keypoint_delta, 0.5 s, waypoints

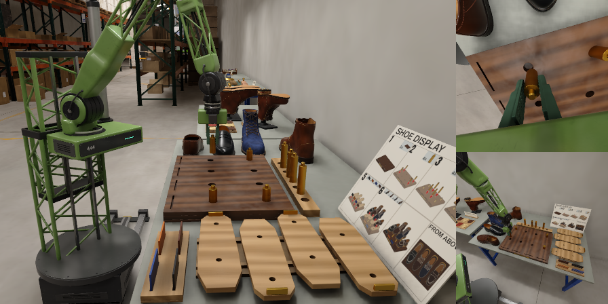R -57 365 1308, 0 100 0, 100 0 7, 24. Base. Camera 467, 0 29 96, 100 -1 0

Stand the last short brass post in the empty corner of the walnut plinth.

R491513505507499500494499499 B500500500
